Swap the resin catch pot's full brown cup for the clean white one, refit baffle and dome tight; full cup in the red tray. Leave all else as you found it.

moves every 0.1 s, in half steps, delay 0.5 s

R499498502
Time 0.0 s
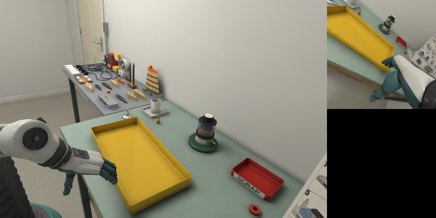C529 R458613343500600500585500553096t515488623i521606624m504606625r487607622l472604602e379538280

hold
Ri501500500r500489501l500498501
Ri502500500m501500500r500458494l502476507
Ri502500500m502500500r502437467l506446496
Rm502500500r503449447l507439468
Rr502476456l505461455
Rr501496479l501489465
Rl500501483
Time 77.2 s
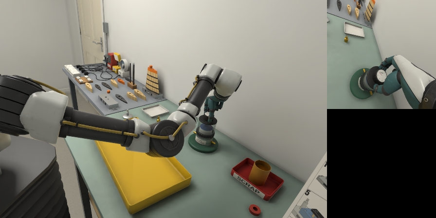C529 R557602430500600499499501600050t515514625i523579626m506579626r490541566l479539560e504580354

Rt500503500i500499500m500498499
R498496495501518498500t501516497i499495498m500493497r500500498l500500499
R498496495500542500500t501524495i499491498m500489497r500500497l500500497
R498496495500562500500i499490498m500489497
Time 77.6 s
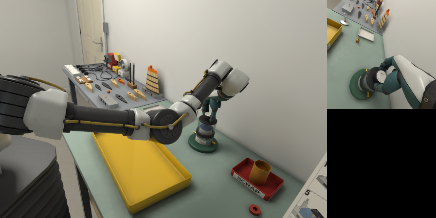C529 R557601431500600500479500598041t515518625i523573626m506573626r490541566l479539560e503575363

R497496497500578500500t502523494i499488497m499487496r500500497l501500497
R496496499500588500500t503526493i498486496m499485495r500500497l501501498
R496496499500592500500t503527492i498485496m499484495l501501498
R496496499500594500500r500500497l500500498
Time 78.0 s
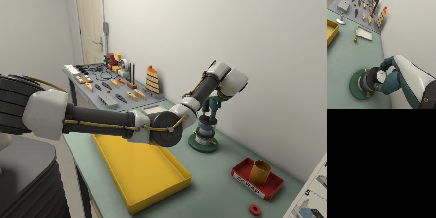C529 R557601431500600500488500599038t515519624i524572625m506573625r490541565l479540559e503576361

R497496497500598500500l500500498
R497496497500598500500
R497496497498600499500r500501497l500501498
R497498497498600499500
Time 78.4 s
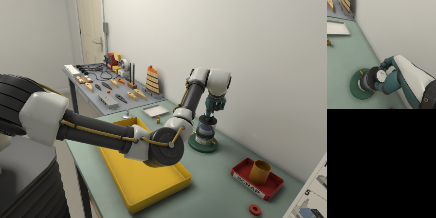C529 R557602431500600500543500590037t515521624i524572625m506573625r490540562l479540555e504583349

R495498496498600499500
R495496496498596499500r499501499l500501499
R497496497497590501500
R495496496499584502500
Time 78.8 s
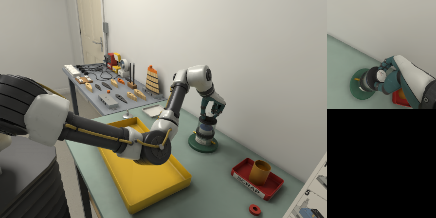C529 R557602431500600501591500541037t516521624i524572625m506572625r490540559l479540553e497592359

R495496496500572500500t501527492r500501499
R495496496498560499500
R495496496500538500500
R495496496500518500500
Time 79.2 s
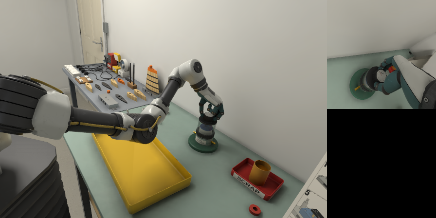C529 R557602431500600501596500470037t516521624i524572625m506572625r490542557l478542551e486590380

hold
hold
Rt500526493i498486497m500486496
R495496496501494503500t500513498i499493499m500493498
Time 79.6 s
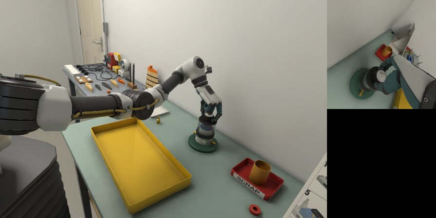C529 R557602431500600500570500429037t516521624i524572625m506572625r490542556l478542551e482575393

R495496496501492503500t500499500i500501500m499500500
R495496496500494500500t500498500i500502500m500502500
R494498498500492500500t499496500i500504500m500504500
R496498499500472500500t499494500i500506500m500506500r500499502l500499502
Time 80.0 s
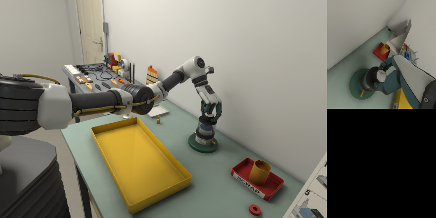C529 R557602431501600500567499426037t516520624i524572625m506572625r490542556l478542551e481570395

R499498497502448501500t499496500i499505500m500506500r500499504l500498503
R499498496500430500500t499498500i499503500m500503500r500497505l501498506
R499496496500418500500i499500500m501500500r500499506l500499504
R497496497500408500500t499501500i500499500l500500503
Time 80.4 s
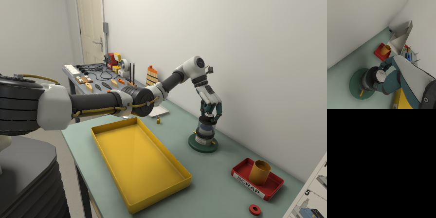C529 R557602430500600500570500428041t517518624i524575625m506574626r490542556l478542551e481572395

R496494499502400501500r500501503l500500502
R498494499502394501500r500500502
R498494499500392500500r500500502
R496496499500392500500l501500501
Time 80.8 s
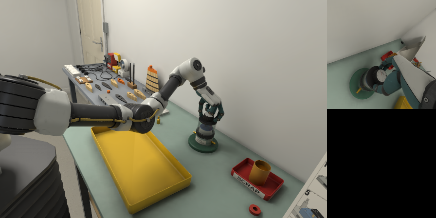C529 R557602430500600500592500462051t516514625i524580625m506580626r490540561l478540556e483584387

R496494499502392501500
R498494499504396501500
R498494499504406501500l500499501
R500494500502412501500
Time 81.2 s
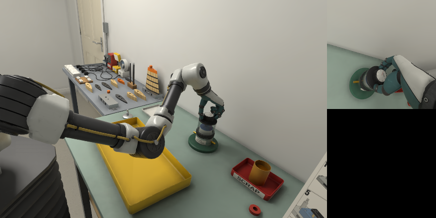C529 R557602430500600499594500534050t515515625i524579625m507579626r490540565l478540558e492593367

R501494498502420501500
R498496499502428501500t500504500i500496500m499496500
R496496499500452500500t500505500i500495500m499494500
R494494500500474500500t500505500i500495500m500494500
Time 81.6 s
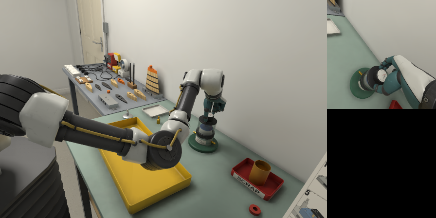C529 R557602430501600499543501590049t515515625i524579625m507579626r490540566l479540559e503585349

R495494496500490500500t500501500i500495500m500494500
Rt500499500i500495500m500499500
R497496497t500501500i500499500m500498499
Rt500511498i499496499m500494498r500500499l500500499
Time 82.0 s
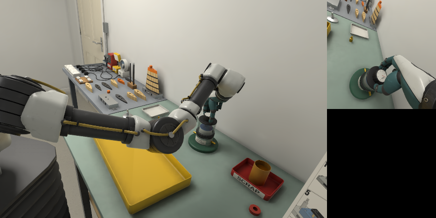C529 R557602430500600500490500599046t515516625i524577626m506577626r490540566l479539560e504578357

R498496495500520500500t501521496i499491498m500489497r500500497l501500497
R497496497500544500500t502526494i499488497m500487496
R497496497500564500500t502524494i499488497r500500497l501501497
R497496497500578500500t502524494i498487497m500486496r500500497l501501497
R497496497500586500500t503527493i498485497m499484495
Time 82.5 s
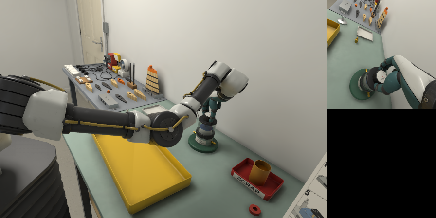C529 R557602431500600500482500598041t515517625i524573626m506574626r490540566l479539560e503576361

R497496497500592500500t503528492i498485496m499483494r500500497l500500498
R497498497500596500500l500500498
R497498497498600499500r500501497l500500498
R497496497498600499500
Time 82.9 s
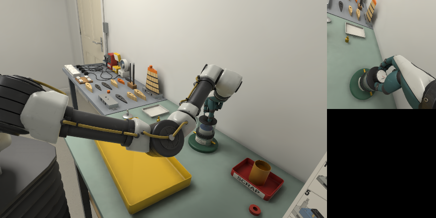C529 R557602431500600500510500600037t515520624i524572625m506573626r490540563l479539557e504580353

R497498497498600499500i498484496r500501498l500501498
R497498497500598500500
R495498496499600502500
R495498496497594501500m500484495r499501499l500501499
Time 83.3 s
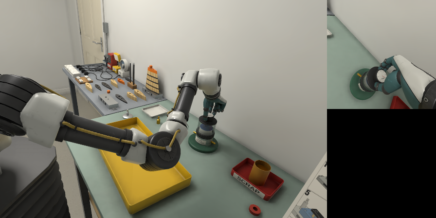C529 R557602431500600501568500573037t515521624i524572625m506573626r490540559l479540554e501588351

R495498496497586501500
R495496496498580499500
R495496496498572499500
R495498496497556501500t501522494i498489497m499488496r500501500
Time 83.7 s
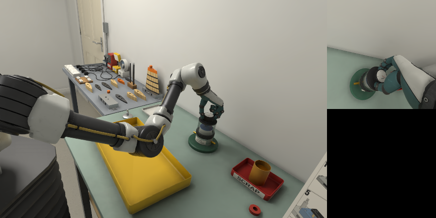C529 R557602431500600501600500509037t516520624i525572625m506572625r490541557l479541551e490593371

R495496496499530502500t500508499i499496499m500496499
R495496496500506500500t500499500i500501500m500501500r500499500
R495496496500496500500t500497500i500503500m500503500r500499500
R495498496500492500500t500495500i500505500m500505500
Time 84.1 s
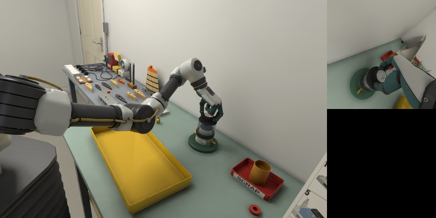C529 R558602431500600501585500447037t516520625i525572625m506572626r490542556l478542551e483582389

R494498498502474501500t499495500i499507500m500506500r500499504l501498502
R496498499502454501500t499497500i499504500m500504500l501498505
R499496497500434500500r500499507l500499504
R499496497500418500500t499501500l500499503
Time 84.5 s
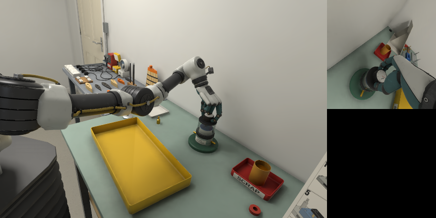C529 R558602431500600500569500428039t516519625i525573625m506573626r490542556l478542551e482572395

R497496497500408500500m500499500r500500504l500500503
R497494497500400500500i500499500r500500502l500500503
R497494497500396500500r500500502l500501503
R496494499500392500500l500500502
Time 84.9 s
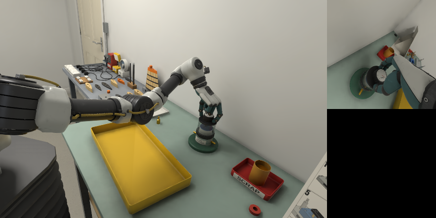C529 R557603431500600500581500441051t516514625i524579625m506579626r490541559l479540553e482580390

R497494501502390501500
R497494501502392501500
R498494499502398501500l501500501
R499494497501406503500
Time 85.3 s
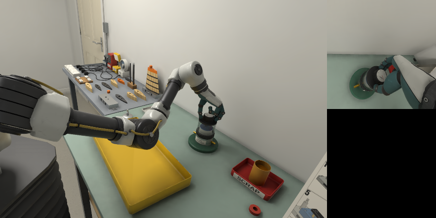C529 R557603430500600500600500503050t515515625i524579625m506579626r490540564l478539557e489593373

R499494497503410503500
R500494500504418501500
R500494500502428501500t500502500i500498500m500497500
R496496499500448500500t500505500i500495500m500494500
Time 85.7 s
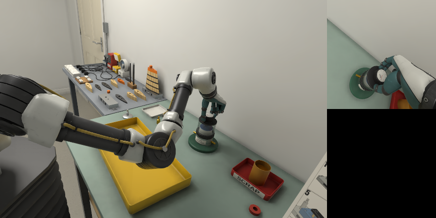C529 R557603430501600499567500574049t515515625i524579625m506579626r490540566l478539559e501588352

R494496500500472500500i500495500
R495496496501490498500t500505500i500495500m500494500
Rt500500499i500495500m500499499
Ri500495500
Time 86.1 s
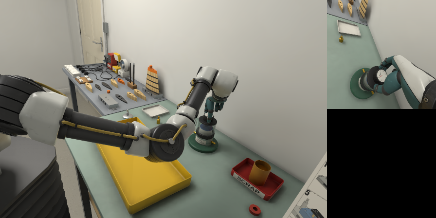C529 R557602430500600500508500600049t515515625i524579625m506579626r490540566l479539560e504580353

Rt500509498i499497499m500494498l500500499
R497496497500520500500t501520496i499492498m500489497r500500497l500500497
R498496495500548500500t502530493i498487497m500485496
R498496495500570500500t503530492m499485495r500500497
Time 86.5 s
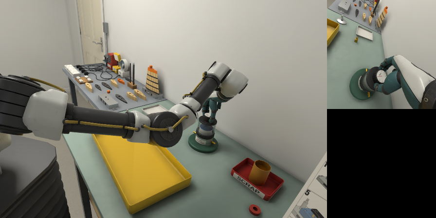C529 R557602431500600500483500599041t515518625i524574625m506574626r490540566l479539560e503576361

R497496497500580500500i498486497m499484495r500500497l501501498
R496496499500588500500t503527492l501501498
R496496499500596500500i498485496r500500497l501501498
R497498497500602500500r500500497l500500498
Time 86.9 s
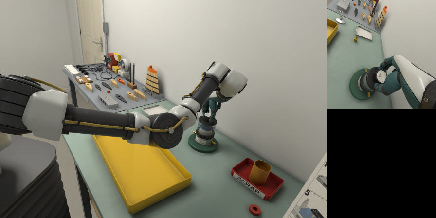C529 R557603431500600500488500599039t514519624i524572625m506573625r490540565l479540559e503577359

R499498497500606500500
R497498497500610500500r500501497l500500498
R497498497500612500500
R497498497497614501500
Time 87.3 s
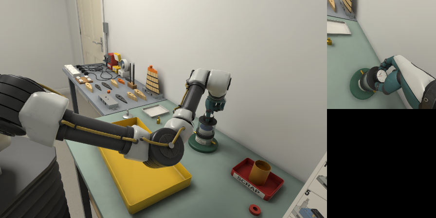C529 R557602431500600500542500591037t514521624i524573625m506573626r490540561l479540556e503584348

R497496497497606501500r500501499l500501498
R495496496498596499500
R495496496498584499500
R495496496497568501500r499501499
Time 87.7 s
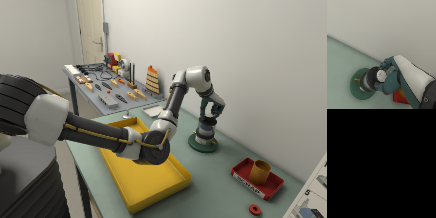C529 R557603431500600501593500536037t515521624i524572625m506573626r490540558l479540553e494593363

R495496496499558502500
R495496496500536500500
R495496496500514500500
hold
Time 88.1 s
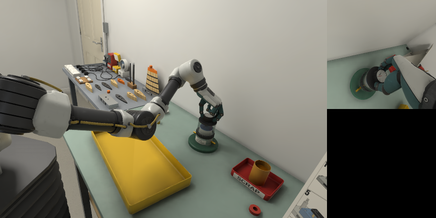C529 R557603431500600501592500461037t515521624i524572625m506573625r490541557l478541551e484586385

hold
R495496496500496500500t501523494i498488497m500487496r500501500
R495496496500492500500t500510498i499495499m500494498
Rt500499500i500501500m500501500r500499500
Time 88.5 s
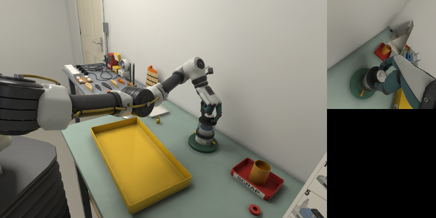C529 R558603431500600500569500427037t516521624i524572625m506573625r490542556l478542551e481572395

R495496496501492503500t499497500i500503500m500503500r500499500
R495496496501474503500t499496500i500504500m500504500
R497498497500454500500t499494500i500505500m500505500r500500503l500499503
R499498497500434500500t499496500i500504500r500499503
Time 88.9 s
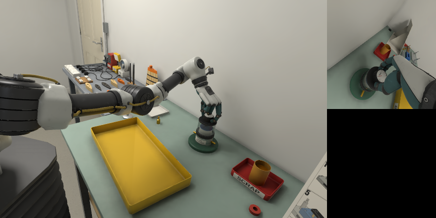C529 R557603431501600500568499427037t516521624i524572625m506573626r490542556l478542551e481571395

R499496497500420500500t500499500i500501500m500502500r500499507l501498506
R499496497500410500500l500499504
R497496497500404500500t500501500l500500503
R496494499502400501500r500500502l500500502
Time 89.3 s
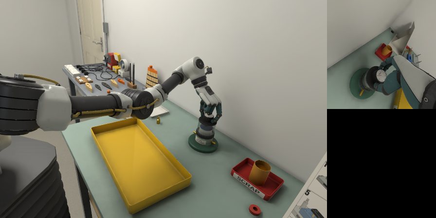C529 R557603431500600500575500433044t516518624i524576625m506576626r490542556l478542551e482576393

R496494499502398501500r500500502
R498494499502398501500r500500502
R498496499502400501500l501500501
R498494499502402501500
